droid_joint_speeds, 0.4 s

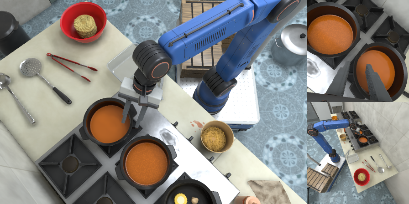R joints 56 -10 99 11 65 134, 617 -500 982, 39 -27 -88, -25 -95 18, 38. Camera 858 -416 1832, -35 -1 -94, -2 100 0

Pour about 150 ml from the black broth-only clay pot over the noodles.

[-0.01, 0.05, 0.23, 0.02, -0.27, -0.05, 0.72]
